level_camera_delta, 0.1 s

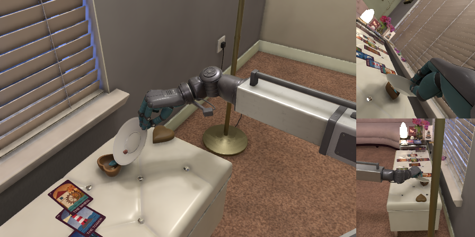R -99 560 677, -56 82 -14, -78 -58 -26, 0, tips 15 39 121, 24 50 120, 7 50 124, -8 28 69, -16 29 62. Camera 700, 0 62 78, 100 1 0

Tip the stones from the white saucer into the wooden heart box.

R485487497511495486500t506536477i495486494m497479486r499500497l501500502
